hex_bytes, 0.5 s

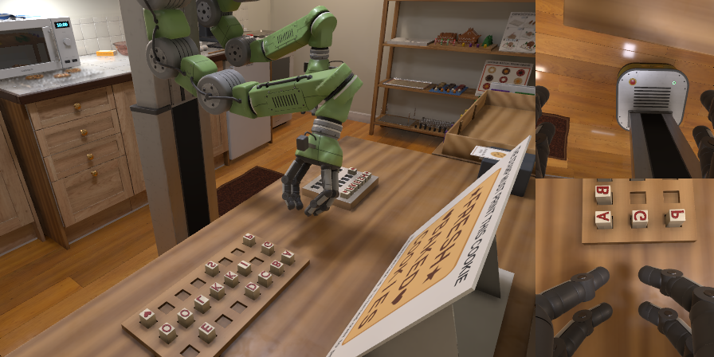R 69 410 669, -28 89 -37, -80 0 60, 24, tips 18 -20 147, 18 20 147, -18 20 147, -18 -20 146. L 158 359 1226, 0 100 0, -46 0 -89, 126, tips 18 74 147, 18 -74 147, -18 -74 147, -18 74 147. Base. Camera 486, -1 46 89, 100 2 0

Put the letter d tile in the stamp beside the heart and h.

D29754ABC800800800CE4800800800800800800800800800800800800800800800800800800000800800800800800800800800800800800800800800800
